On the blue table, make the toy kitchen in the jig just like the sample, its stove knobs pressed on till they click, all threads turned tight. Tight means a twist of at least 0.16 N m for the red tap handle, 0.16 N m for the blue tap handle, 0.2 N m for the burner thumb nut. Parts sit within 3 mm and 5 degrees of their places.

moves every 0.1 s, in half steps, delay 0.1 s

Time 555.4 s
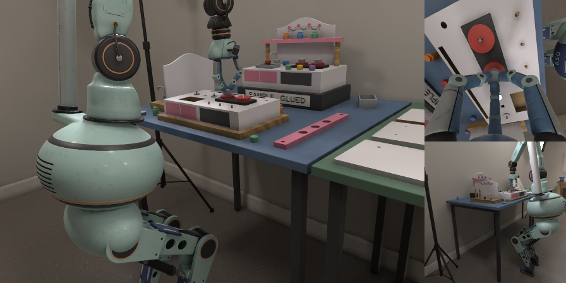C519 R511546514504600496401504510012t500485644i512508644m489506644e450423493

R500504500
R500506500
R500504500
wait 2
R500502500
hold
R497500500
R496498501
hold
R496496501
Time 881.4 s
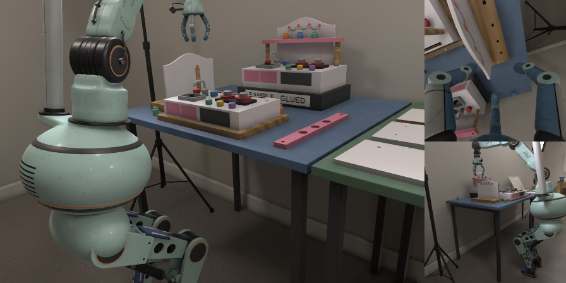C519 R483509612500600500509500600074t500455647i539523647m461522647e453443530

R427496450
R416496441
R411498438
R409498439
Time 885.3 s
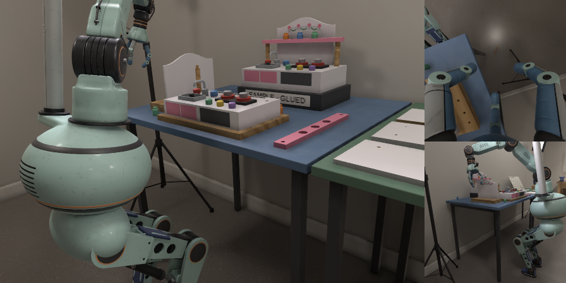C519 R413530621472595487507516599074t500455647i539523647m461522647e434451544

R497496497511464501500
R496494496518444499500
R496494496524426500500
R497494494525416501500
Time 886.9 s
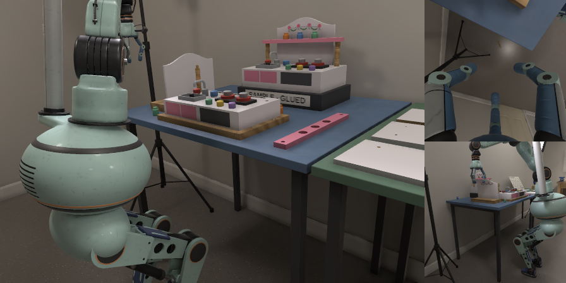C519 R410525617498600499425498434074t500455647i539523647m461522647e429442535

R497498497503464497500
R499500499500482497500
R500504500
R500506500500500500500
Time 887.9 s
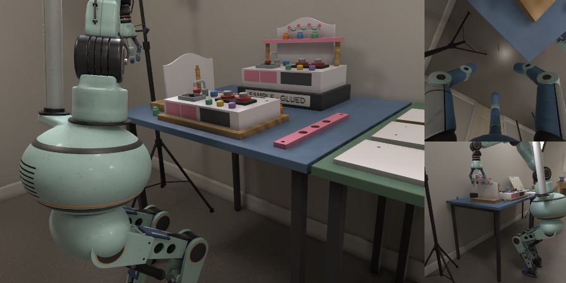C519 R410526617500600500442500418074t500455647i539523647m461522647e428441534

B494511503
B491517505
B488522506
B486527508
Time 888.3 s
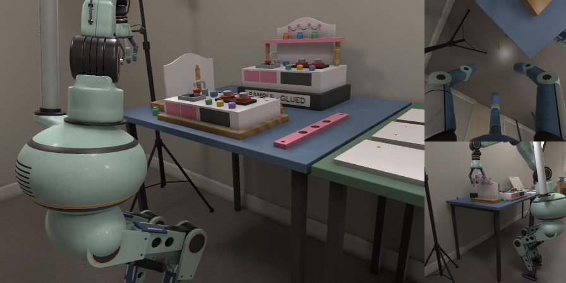C519 R404526618500600500443500418074t500455647i539523647m461522647e423441535

B484530509
B483533509
B482534509
B481534510
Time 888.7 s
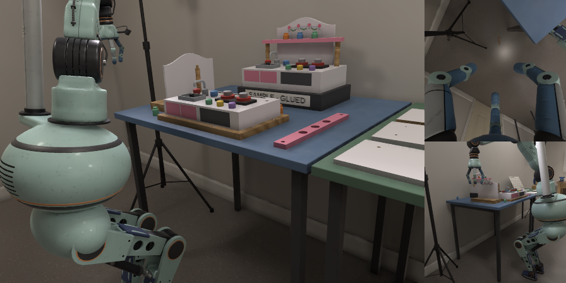C519 R387526621500600500445500416074t500455647i539523647m461522647e407441539

R501500499 B481534510
B482533510
B484532509
B485528508
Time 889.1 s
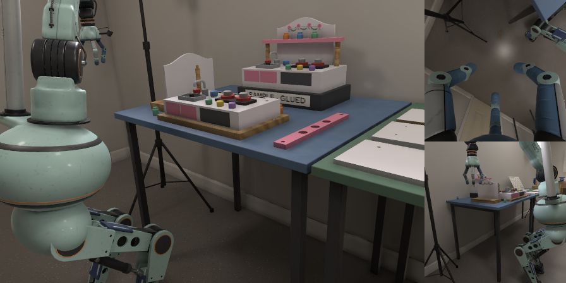C519 R366526625500600500448500415074t500455647i539523647m461522647e389441543

B487524507
B490519506
B493514504
B496508502
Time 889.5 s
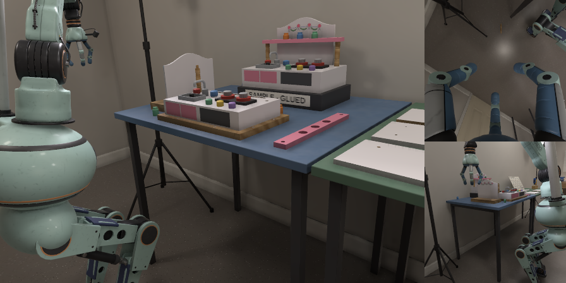C519 R351526627500600500449500414074t500455647i539523647m461522647e376441546

hold
B500503501
B500507502
B499512504
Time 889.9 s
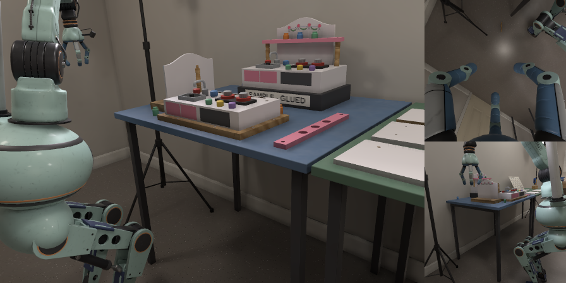C519 R348526627500600500450500413074t500455647i539523647m461522647e373441547

B499517506
B499521507
B500524508
B499527509
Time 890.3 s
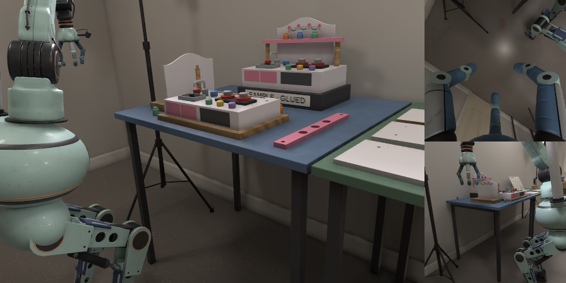C519 R340526631500600500451500413074t500455647i539523647m461522647e367441551

B499530510
B499532511
B499535512
B499537512
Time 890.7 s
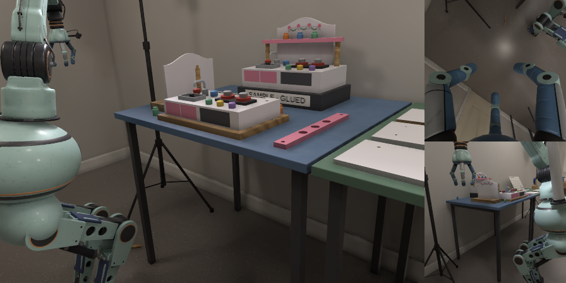C519 R326526637500600500454500411074t500455647i539523647m461522647e356441558

B499538512
B499538513
B499537513
B499536512
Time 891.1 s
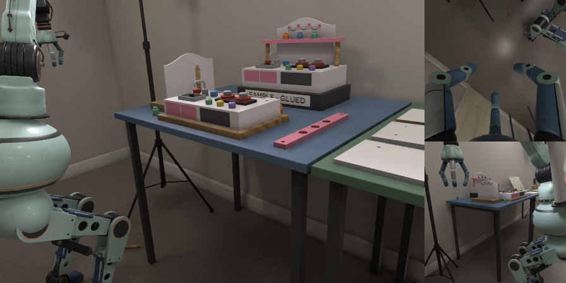C519 R308526645500600500457500410074t500455647i539523647m461522647e340441567

B499534511
B499533511
B499531511
B499528510
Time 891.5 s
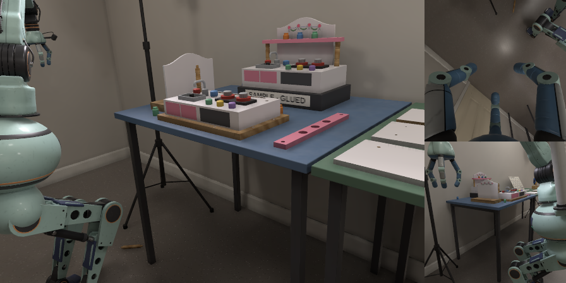C519 R290526652500600500461500408074t500455647i539523647m461522647e326441575

B499525508
B499521507
B499517506
B500513505
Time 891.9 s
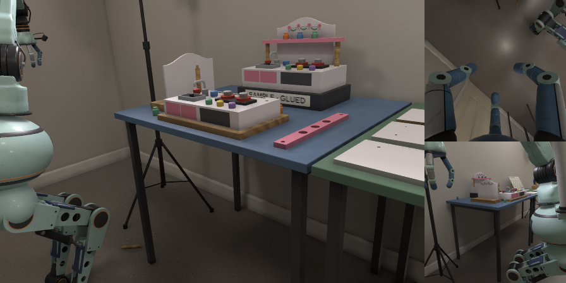C519 R277526656500600500463500407074t500455647i539523647m461522647e315441580

B500508503
B500504501
hold
hold
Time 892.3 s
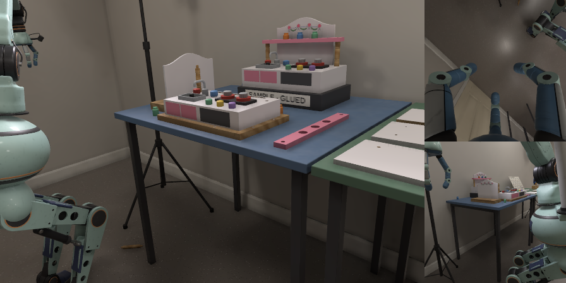C519 R273526658500600500464500407074t500455647i539523647m461522647e311441582

hold
hold
hold
R500504500
R500516500e501516501
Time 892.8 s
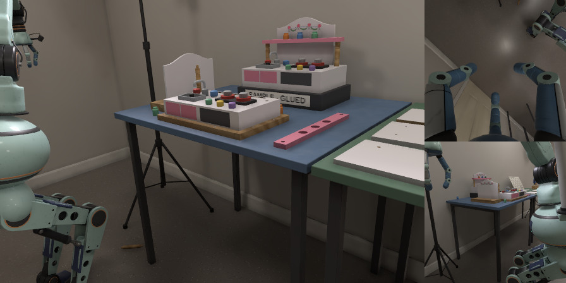C519 R273526658500600500464500407074t500455647i539523647m461522647e311441582

R500530500e503530503
R500542500e504540504
R501548501e504542504
R501554501e505546506
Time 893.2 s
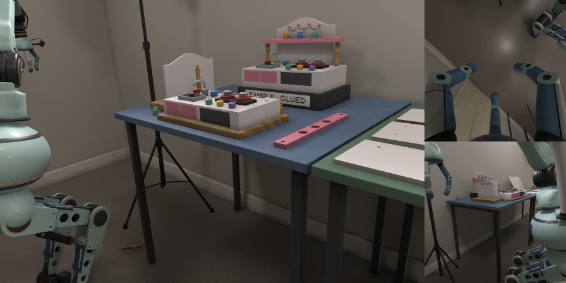C519 R273534658500600500464500407074t500455647i539523647m461522647e311447582

R500546500e507544505
R500540500e507544505
R501540501e507544505
R501544501e508544506
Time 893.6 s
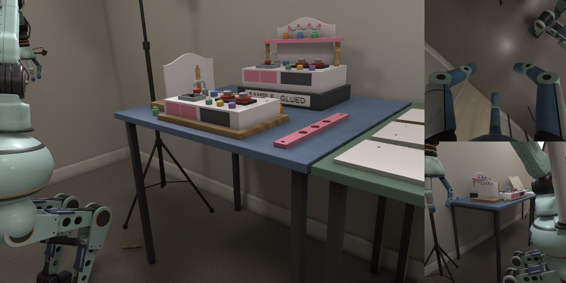C519 R273544658500600500464500407074t500455647i539523647m461522647e312457584

R500540500e507540505
R499536499e507540505
R500540500e507542505
R500540500e507540505
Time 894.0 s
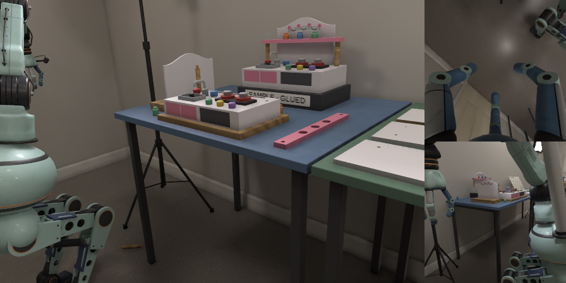C519 R273553658500600500464500407074t500455647i539523647m461522647e314466585

R499538499e507538505
R499534499e506534503
R499526499e504528502
R499516499e503516500
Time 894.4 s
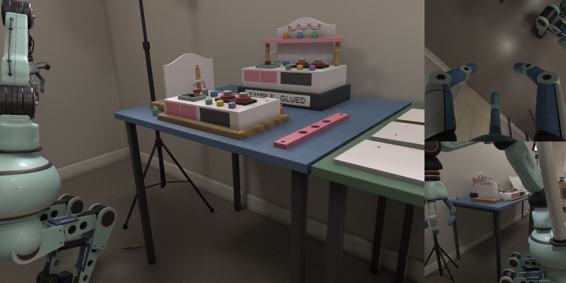C519 R273561658500600500464500407074t500455647i539523647m461522647e316474585

hold
hold
hold
hold
R518518499501510499500t500507500i494496500m506496500
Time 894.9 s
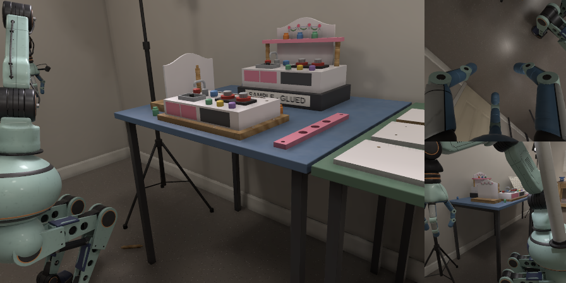C519 R273562658500600500464500407074t500455647i539523647m461522647e316476585

R537538499500520497500t500512500i489494500m511494500
R558556498502532496500t500512500i489494500m511494500
R577574498502542493500t500502499i497498499m503499499
R585582498503548492500t500508498i490494497m510494497
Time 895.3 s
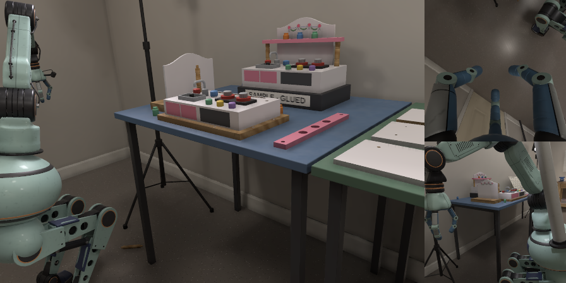C519 R282572657503600501447502415052t500466647i530517647m471517647e318476585

R588586498506548492500t500503499i496498499m504498499
R587584497507548493500t500510498i488493497m511493497
R588586496507550493500t500500501i501501501m499501501
R588586496506548492500t500504500i495497499m505497499
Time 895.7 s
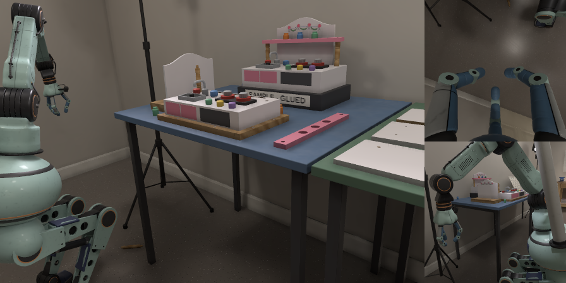C519 R302591657508600503420508441035t500473645i522513645m478513644e324478588

R585586495507548493500t500497502i505503502m495503502
R582590493510548493500t500498501
R580592487510548493500
R576596482509550495500
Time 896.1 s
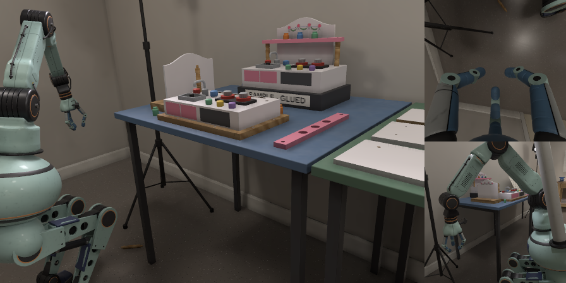C519 R321610655514599504405515474042t500471647i525514646m475515646e328483595

R572598481510550496500
R566598475512550495500
R562600470512548495500
R558604466511548498500
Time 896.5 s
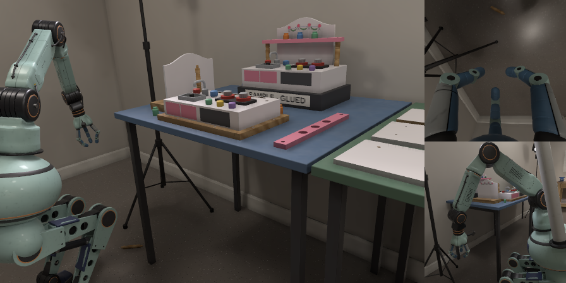C519 R336632650519598505402518512044t500470647i526515647m474515646e333493603

R553604463513548499500
R550602463513548499500
R551606459513550499500
R550602460513548499500
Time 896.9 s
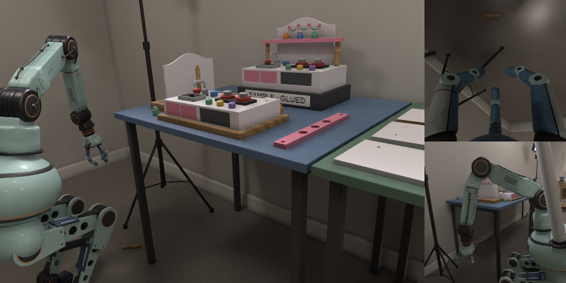C519 R348655641521598505414516548044t500470647i526515647m474515646e340508612

R549602461513548499500
R549606461513548499500
R548604464514546498500
R546608461516546499500
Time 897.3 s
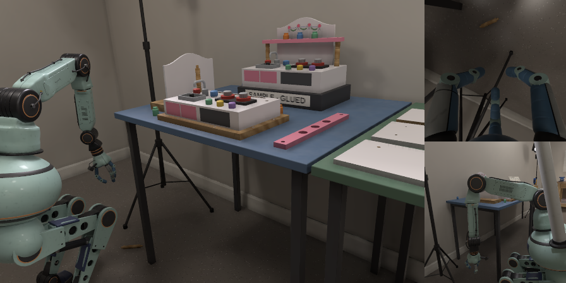C519 R359678632524597505437511576044t500470647i526515647m474515646e347528618

R541610462514544501500
R536612462513542502500
R529612463511540501500
R523614466511536501500
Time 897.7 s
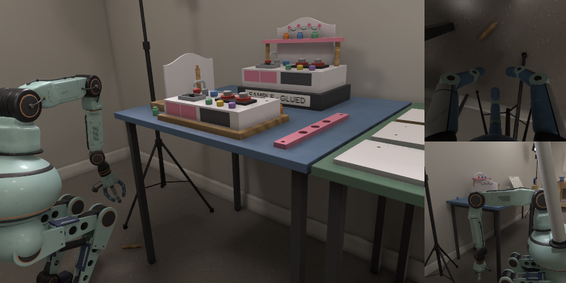C519 R367702623525597506465503593044t500470647i526515647m474515646e355551619

R519618467511534501500
R514614468511532501500
R513612467510530502500
R510602475507524502500
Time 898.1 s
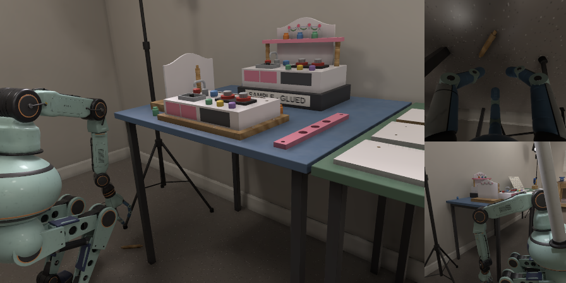C519 R371728615526596506490496599044t500470647i526515647m474515646e359577614

R507590480507518502500
R502568490
R501544499503502500500
R501524501
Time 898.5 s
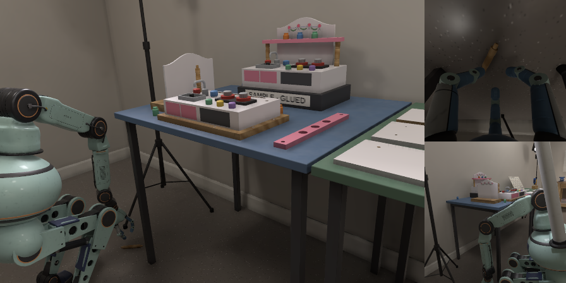C519 R372746612526596507501493600044t500470647i526515647m474515646e358597606

R500508500500500500500
hold
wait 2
Rt500494500i496497501m504497501
hold
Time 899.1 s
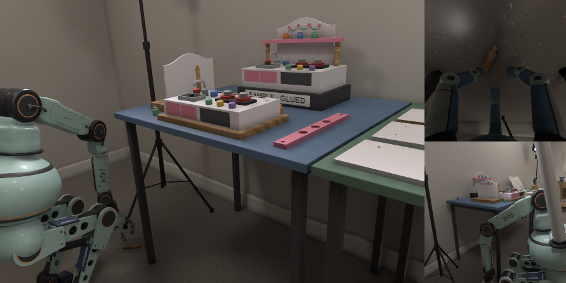C519 R372748612526596507501493600044t500470647i526515647m474515646e357600604

Ri495497501m505497501
Ri495498501m505497501
Ri495498501m505498501
Ri495497500m505497500
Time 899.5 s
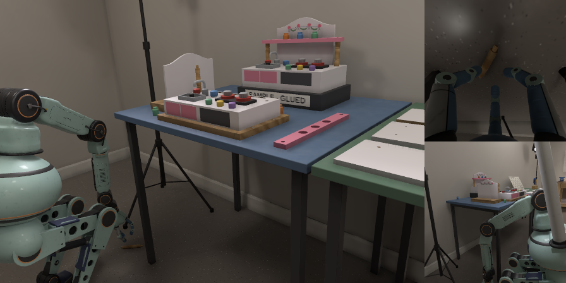C519 R372748612526596507501493600040t500464647i521512648m479512648e357600604

Ri494496499m506497499
Ri493496499m507496499
Ri493496499m507496499
hold
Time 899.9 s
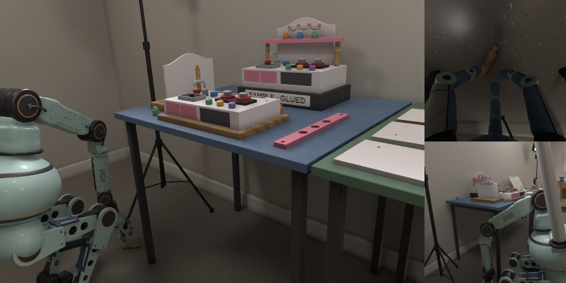C519 R372748612526596507501493600030t500464647i515508648m485509648e357600604

hold
hold
R504510499
R509520495
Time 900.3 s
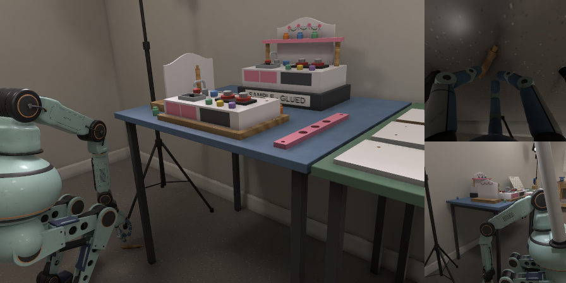C519 R372748612526596507501493600023t500464647i510506647m490506647e357600604

R510524493
R507524496
R503522497
R503518500
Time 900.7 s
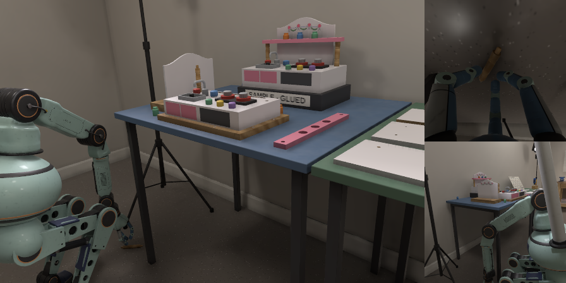C519 R374753611526596507501493600023t500464647i510506647m490506647e357605601

R501512501
hold
hold
hold
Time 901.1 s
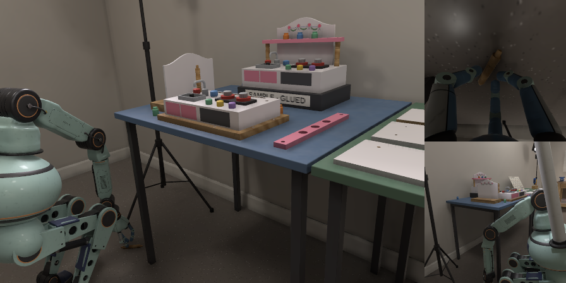C519 R374755611526596507501493600023t500464647i510506647m490506647e357608599

hold
R501502499
R501508499
R500510500
R500510500
R500512500
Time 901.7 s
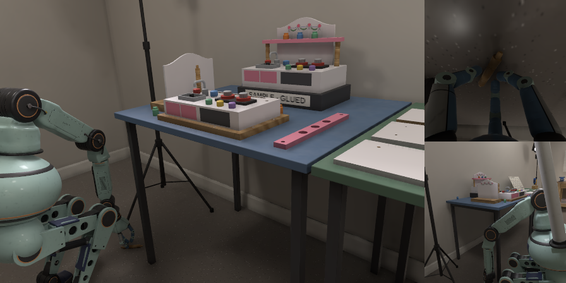C519 R374756610526596507501493600023t500464647i510506647m490506647e356609598

R500512500
R501512501
R501512501
R500512500
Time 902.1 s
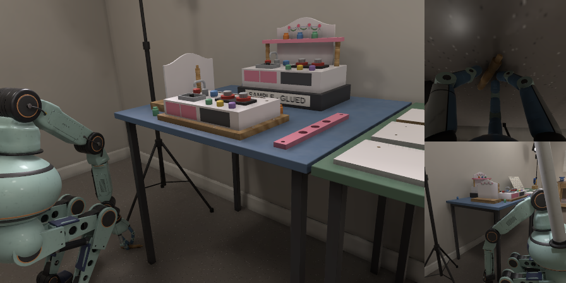C519 R374759611525596507501493600023t500464647i510506647m490506647e355612596

R500508500
R501504501
R500504500
R500504500
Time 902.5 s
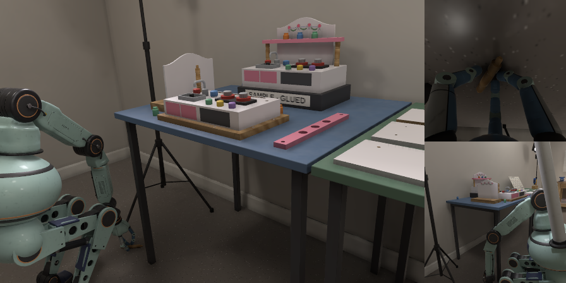C519 R374761611526596507501493600023t500464647i510506647m490506647e355614594

R500500500
hold
hold
hold
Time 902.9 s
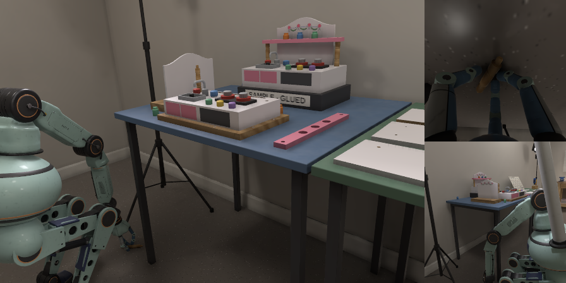C519 R374761611526596507501493600023t500464647i510506647m490506647e355614594

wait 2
Rt500501500
R500500497t500501499
R499498493t500502499
Rt500500499
Rt500499501
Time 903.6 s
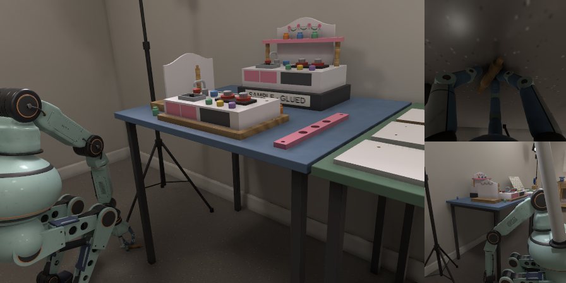C519 R374761610525596507501493600022t500466646i510506647m490506647e355614594

hold
hold
Rt500506503
Rt500506502
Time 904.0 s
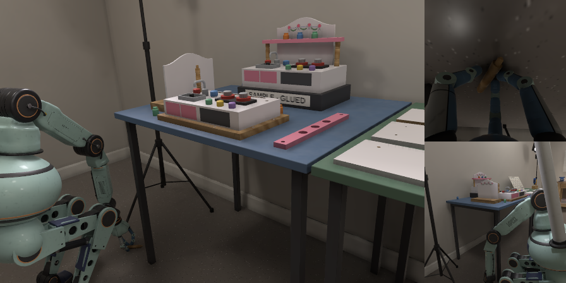C519 R374761610526596507501493600023t500464647i510506647m490506647e355614594

Rt500508501
Rt500510500
Rt500511499
Rt500512498
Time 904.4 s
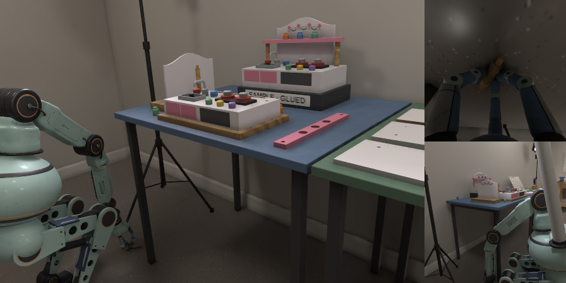C519 R374761610526596507501493600017t500473649i510506647m490506647e355614594

Rt500514496i501500499
Rt500515494i502498498m499499499
Rt500517492i503496498m499496498
Rt500518491i502492498m499493498
